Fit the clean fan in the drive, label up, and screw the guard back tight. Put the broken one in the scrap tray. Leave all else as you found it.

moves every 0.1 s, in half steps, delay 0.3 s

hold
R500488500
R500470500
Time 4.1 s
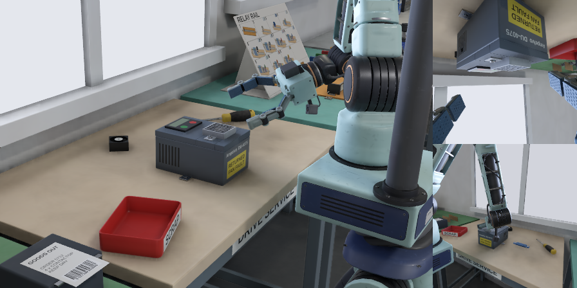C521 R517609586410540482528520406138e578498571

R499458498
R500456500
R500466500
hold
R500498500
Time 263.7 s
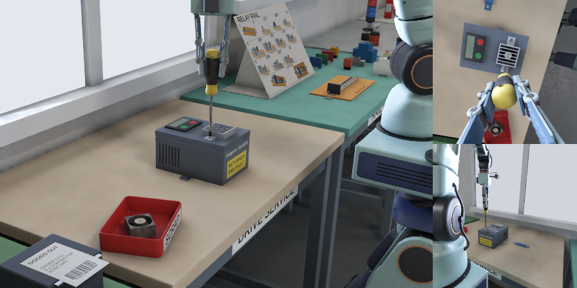C521 R500580572501600504599500485031e584488563

R495506498501604502500
R497496499501540502500
R498486501501468502500
R501484502499422503500
R502494499498400501500
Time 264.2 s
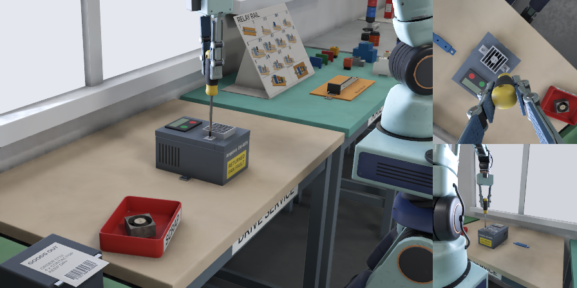C521 R500580572504600501537500407031e582489561

R501502502500392500500
R501502502500390500500
R502500504500392500500
R501500502500392500500
R499502503500390500500
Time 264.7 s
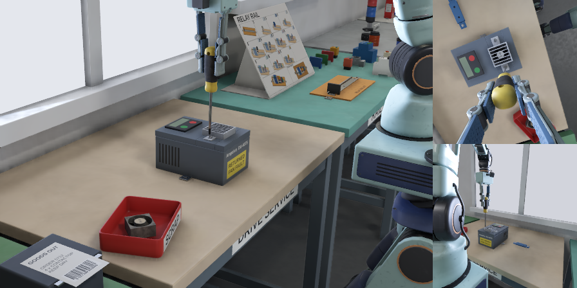C521 R500579572501600503587500451031e584488562

R499502503500390500500
R498500501500390500500
R498500501500390500500
R498500501500392500500
R498500501500392500500
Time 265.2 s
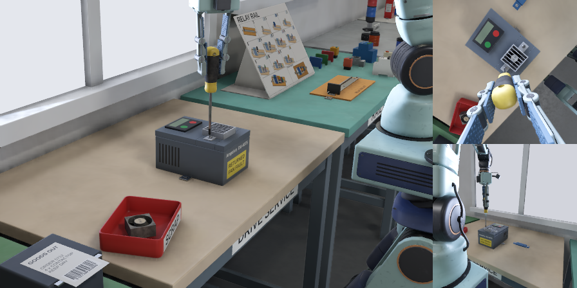C521 R500579573498600503586500551031e586487564

R500500500500390500500
R500502500500398500500
R499510498500436500500
R499514498
R500514500500496500500
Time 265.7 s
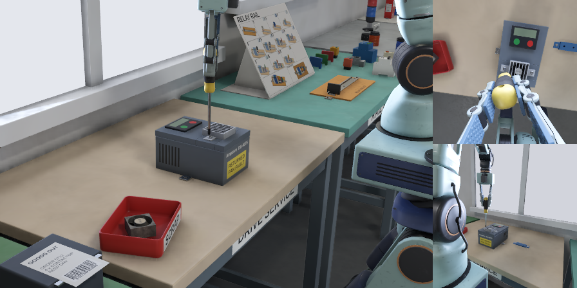C521 R499579573496600500500500600031e587487566

hold
hold
R501506502
R501498502
R501496502
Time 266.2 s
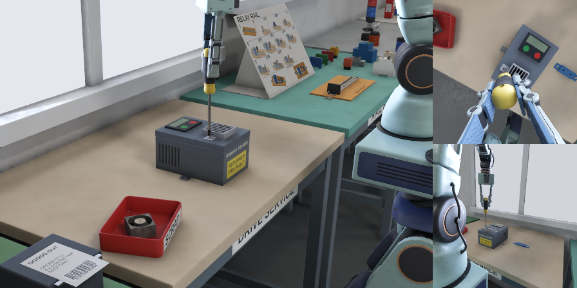C521 R499580573496600499471500596031e587487566

R501498502
R500506500
R500514500
R500512500
hold
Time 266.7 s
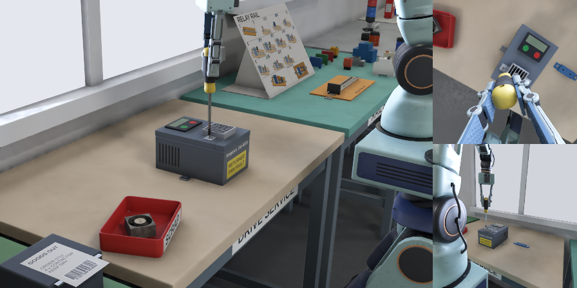C521 R499579573496600499471500596031e587487566

hold
R500504500
R502498499
R502496499
hold
R500506500
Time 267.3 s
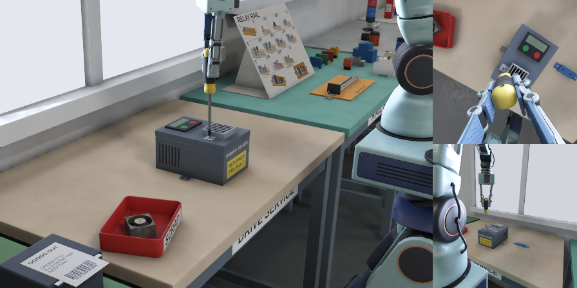C521 R499580573496600499471500596031e587487566

R500514500
R500514500
hold
hold
R499504498
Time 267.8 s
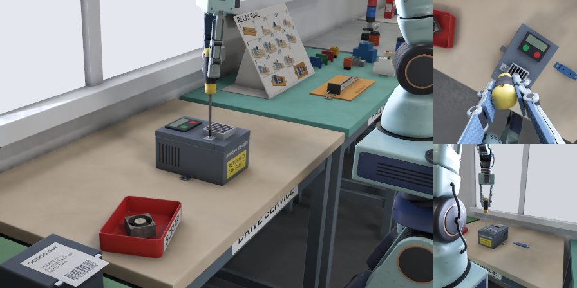C521 R500580573496600499472500596031e587487566

R499498498
R499496498
hold
R500506500
R500514500
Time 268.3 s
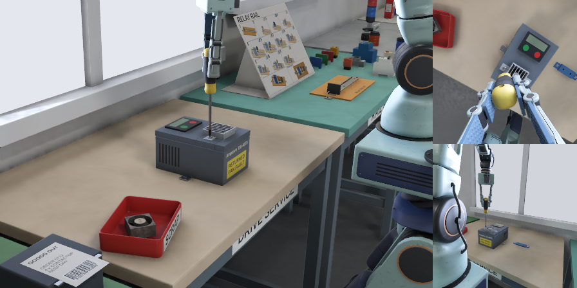C521 R500580573496600499471500596031e587487566

R500512500
hold
hold
R497504503
R495496504
R495494504
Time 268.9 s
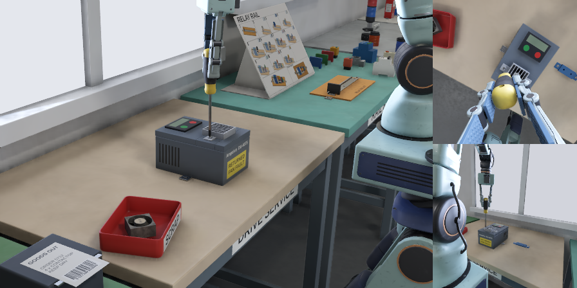C521 R500580573496600499472500596031e587487566

hold
R500506500
R500516500
hold
hold
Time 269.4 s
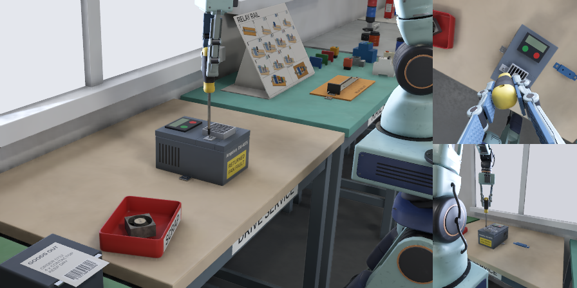C521 R499579573496600499472500596031e587488567

hold
R504504498
R505498498
R505496498
hold
R500506500
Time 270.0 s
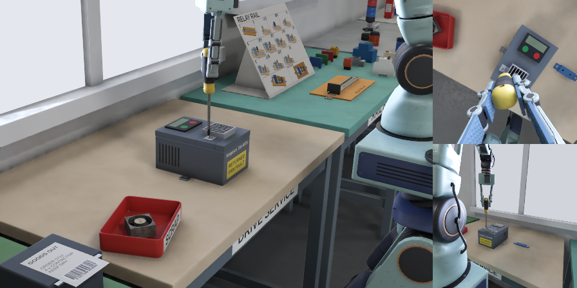C521 R499580573496600499472500596031e587487566

R500514500
R502512499
hold
hold
hold
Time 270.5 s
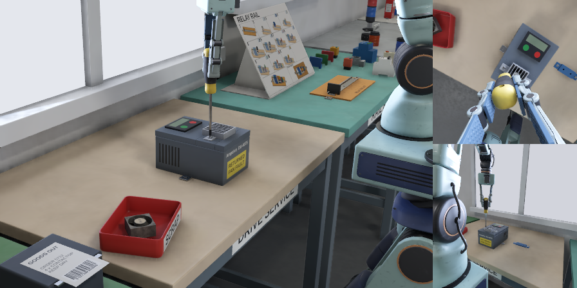C521 R500580573496600499472500596031e587487566

R498504501499528498500
R496498502499558498500
R498496501500568500500
R500496500500564500500
R503506501500538500500
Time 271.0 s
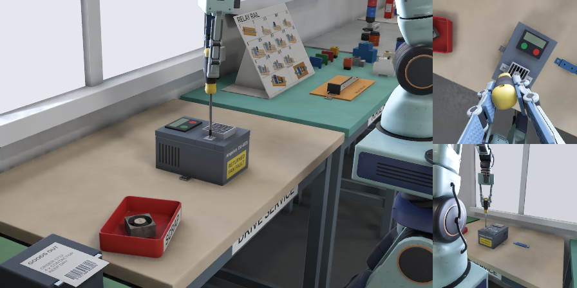C521 R500580573496600499486500599031e587487566

R501514502500514500500e494500492
R500512500
hold
hold
hold
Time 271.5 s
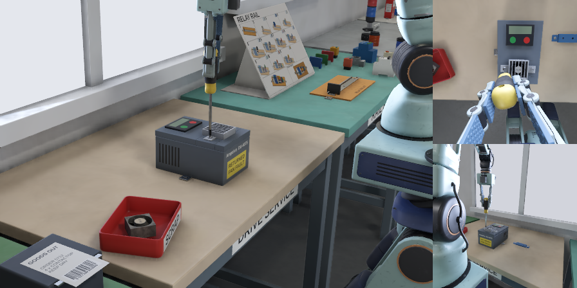C521 R500580573496600500524501597031e587487565

R500504500500528500500
R500496500500556500500
R500494500502566499500
R502496499500564500500
R502508499500540500500
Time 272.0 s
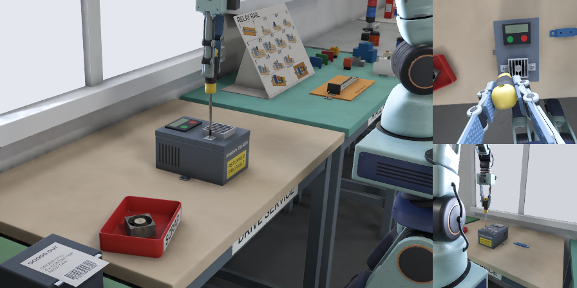C521 R500580573496600501538500593031e587487564

R500516500
R500512500
hold
hold
R499504503500462500500
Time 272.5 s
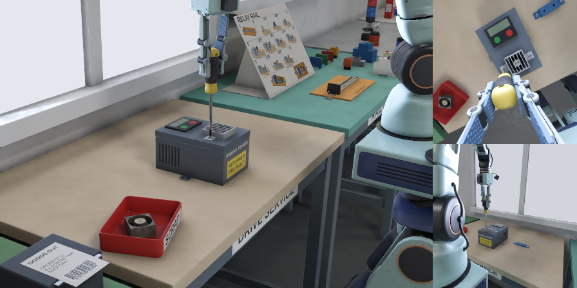C521 R500580573497600503568500573031e587487564

R498496505500422500500
R498494505500408500500
R498496501500408500500
R499498498500408500500
R497500499500416500500
R498508501500448500500
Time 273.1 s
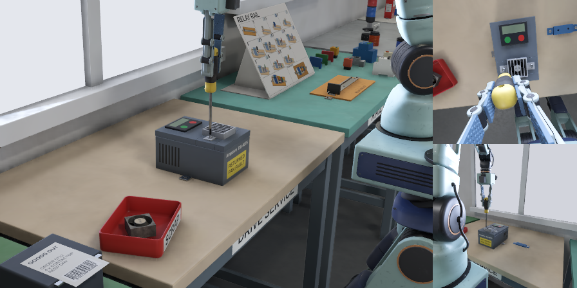C521 R500579574496600501529500596031e587487565

R500516500
R502512499
hold
hold
R499504498499500498500
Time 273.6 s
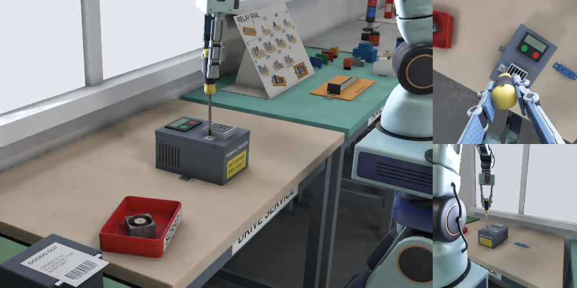C521 R499581574496600499472499596031e587487566

hold
R500502500
R500494500
R502484499498500501500
R504484498497496503500
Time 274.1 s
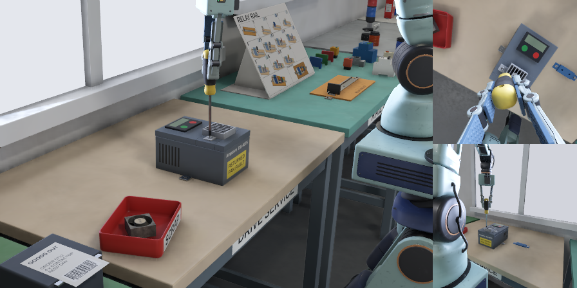C521 R499581574496600500471499596031e586487566

R507492497498492505500
R504500494
R501502493
R500504496
R500506500
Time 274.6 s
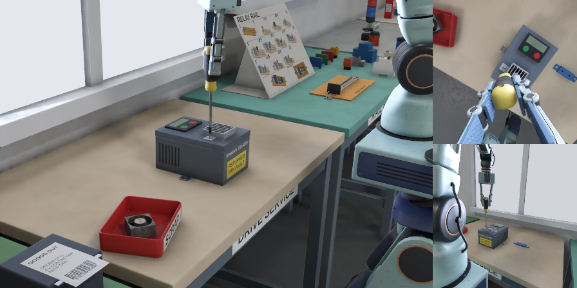C521 R500579573494600498468500595031e589487565

R500510500
R500516500
hold
R500508500
hold
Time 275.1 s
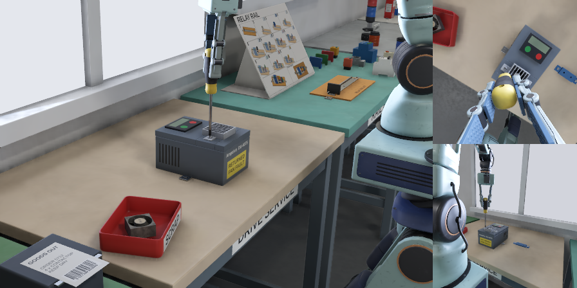C521 R500580572494600498468500595031e589487565

hold
R500508500500526500500
R499510503500552500500
R499510503500562500500
R499510503500564500500
R501510502502562499500
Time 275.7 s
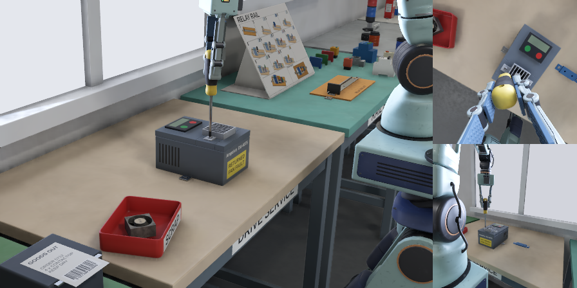C521 R501581572494600499475500597031e589487565

R501510502502564499500
R501510502502564499500
R501510502502564499500
R501510502502564499500
R501510502502562499500
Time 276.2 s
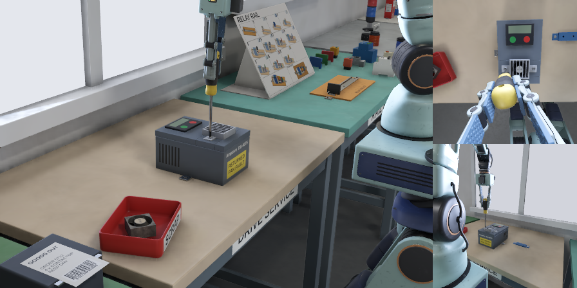C521 R501581572494600502533501594031e589487564

R501510502501564497500
R501510502501564497500
R503510501502564499500
R503510501502564499500
R503510501501564497500
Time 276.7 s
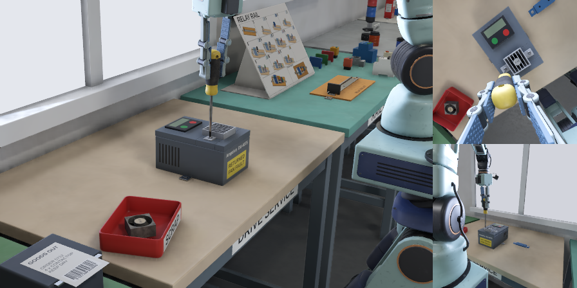C521 R501581572495600504580501560031e588487563

R501510502501566497500
R503510501501566497500
R503510501501566497500
R503510501501566497500
R503510501501564497500
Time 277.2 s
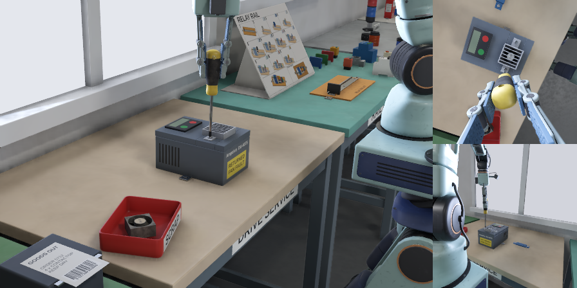C521 R501581572498600506600501506031e586487562

R502510499501550497500
R500510500499536498500
R501510502499530498500
R501510502499528498500
R502510499499528498500
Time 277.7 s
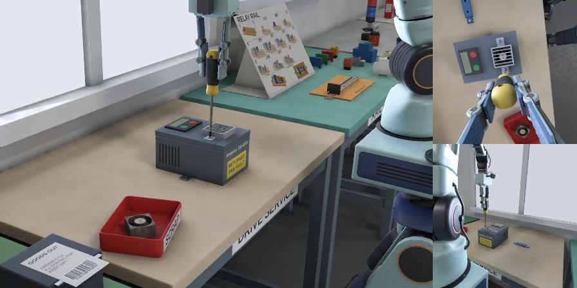C521 R501581572502600506589501455031e584488561

R502510499499528498500
R502510499499528498500
R500510500501528497500
R498500501500496500500
hold
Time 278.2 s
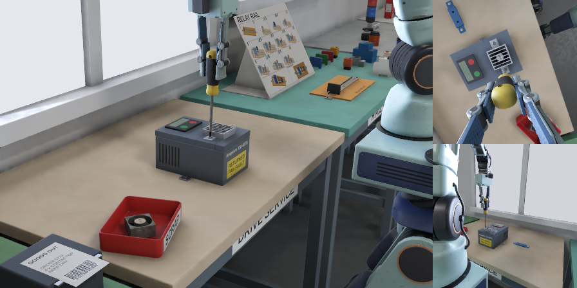C521 R501581572503600505578501438031e583488561

hold
hold
R500500500
hold
R500496500
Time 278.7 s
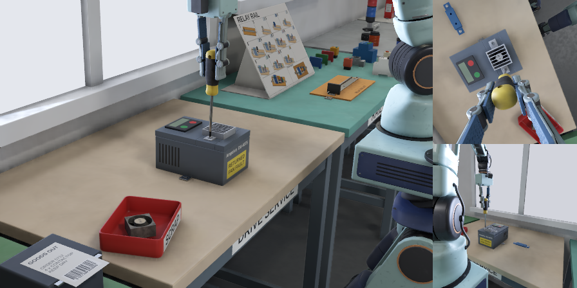C521 R501581572503600505577501436031e583488561

R500490500
R500480500
R502474504
R498470516501502502500
R498470534499506503500
R495474557497510503500
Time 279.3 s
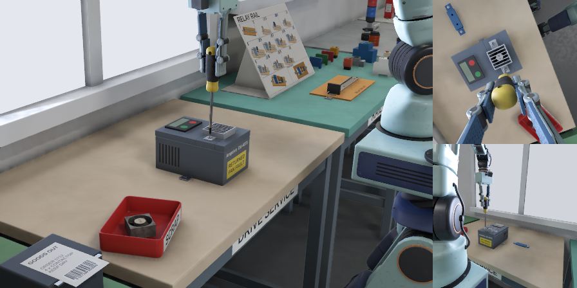C521 R501578572503600505577501436031e584488561

R493480576498514505500
R491492592496516506500
R491500603497518508500
R491504607497520508500
R490506605497520508500
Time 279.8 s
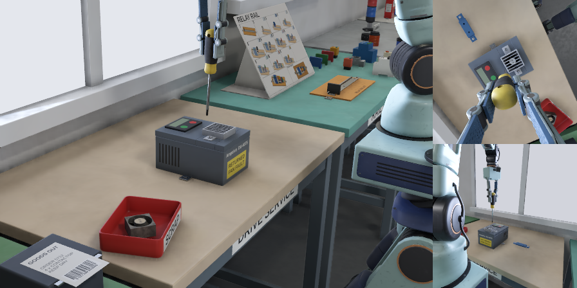C521 R499571586500600503571503430031e585488564

R491512603499518507500
R491520601499518507500
R492528598497518508500
R492536598496518506500
R492540598496518506500
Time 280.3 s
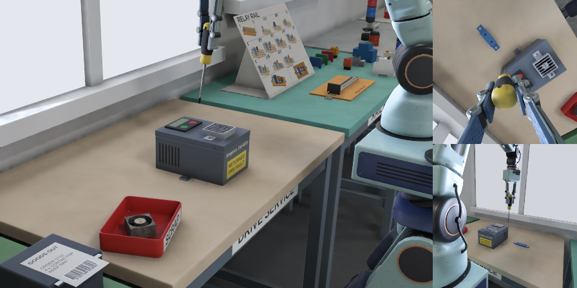C521 R497573615493600500557504418031e579490571

R491542596497516508500
R493544595497516508500
R493542595496518506500
R491544596496518506500
R491544592496516506500
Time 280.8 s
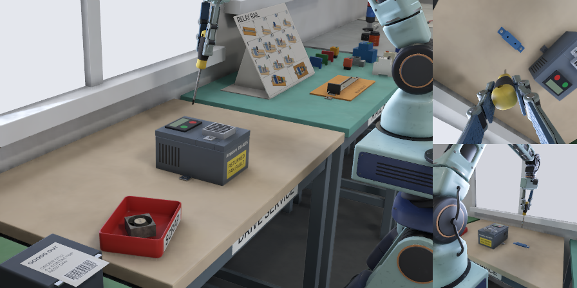C521 R495584642487599497543503410031e568498583

R495546581496514506500
R496550563498512505500
R495550542500508504500
R496546521501504502500
R501540508
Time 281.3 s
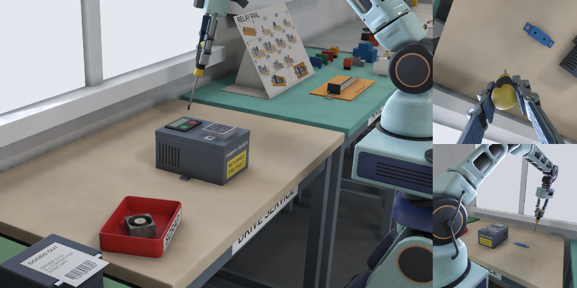C521 R493597666482598495528500404031e560511601

R509534505
R520526506
R534522507
R546530510
R554542513
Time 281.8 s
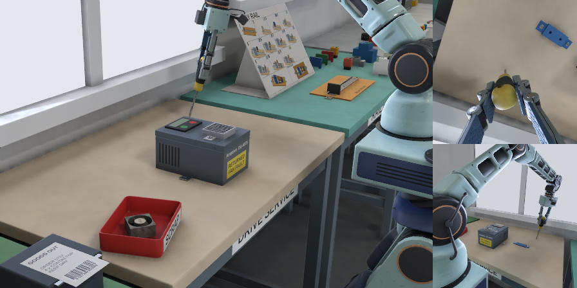C521 R494608671481598495526500403031e557516606

R558550516
R557556514
R552562514
R545566513
R537568510
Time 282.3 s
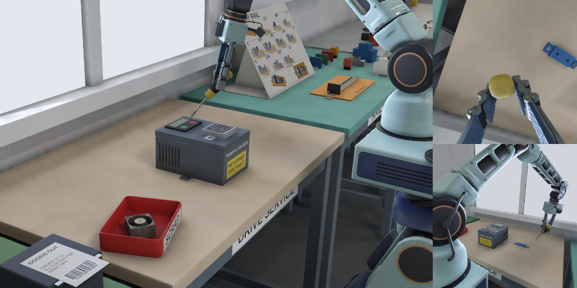C521 R507618675479598495526501403031e562514608

R529566507
R520556506
R513546505
R508530503
R504520500
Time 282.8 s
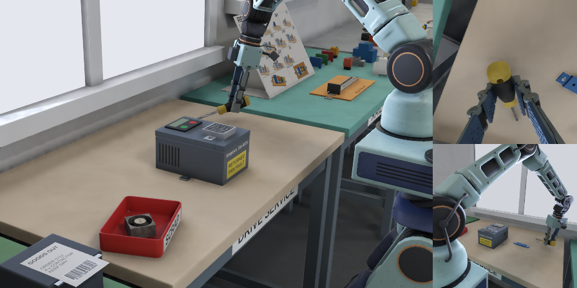C521 R518636677480598495526500403031e563518614

hold
hold
R500500500500500500504
hold
hold
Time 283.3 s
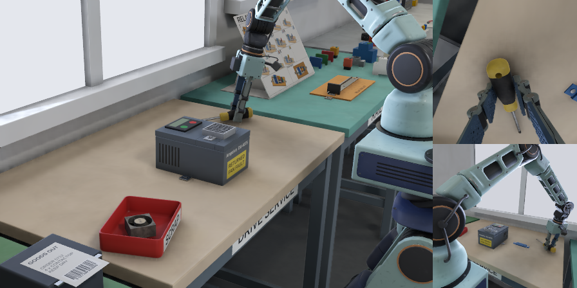C521 R519642678480598495526500403031e563521617

hold
R500500500500500500521
hold
hold
hold
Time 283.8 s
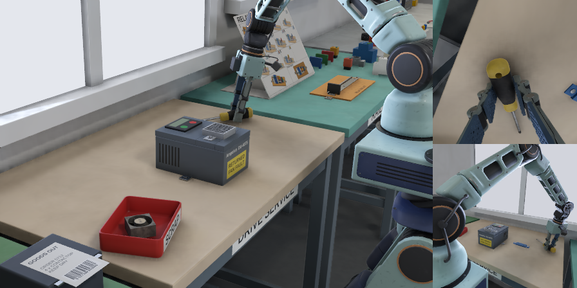C521 R519642678480598495526500403033e563521617

hold
hold
R500484500
R502468499
R503452501
R503440501
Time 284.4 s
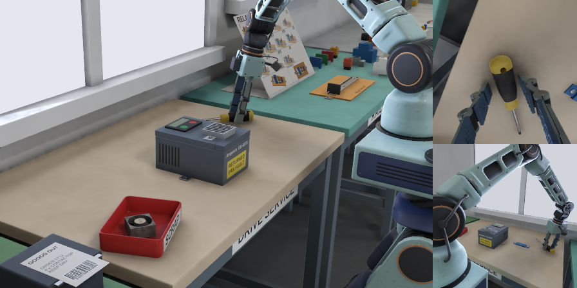C521 R519642678480598495526500403052e563521617

R503426501
R506418499499500498538
R507418501
R505422502
R505434502500500500500
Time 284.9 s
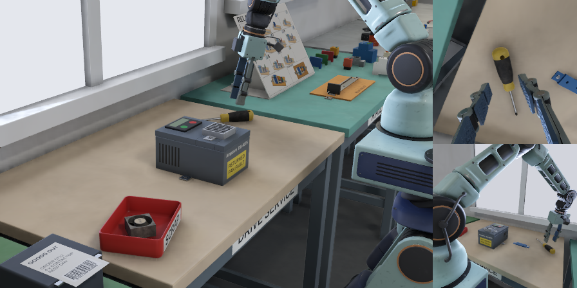C521 R520625678480598495526500403052e566514613

R503448501
R500472500
hold
hold
hold
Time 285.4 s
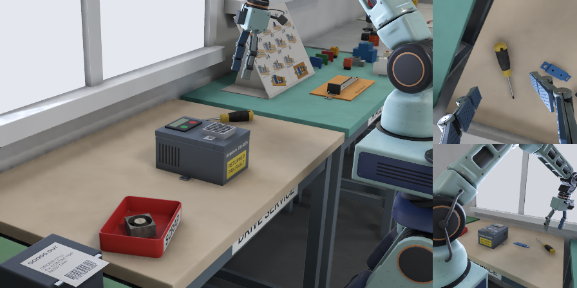C521 R521607678480598495526501403090e570508607

hold
hold
hold
hold
hold
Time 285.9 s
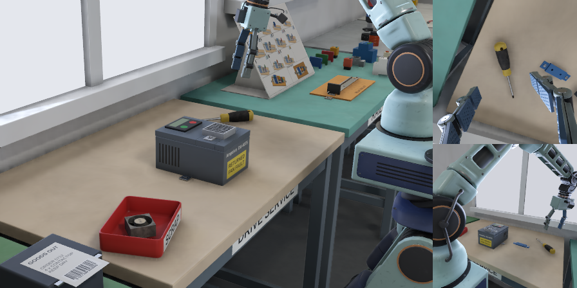C521 R522607678480598495526500403090e570507607

hold
hold
hold
hold
hold
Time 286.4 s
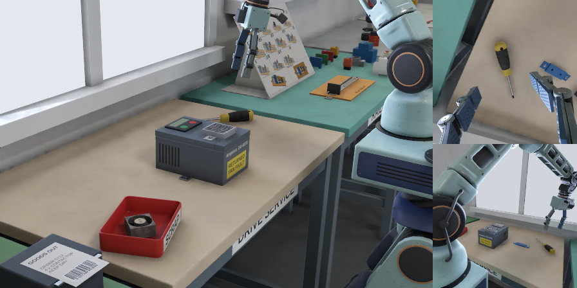C521 R522607678480598495526500403090e570507607

done
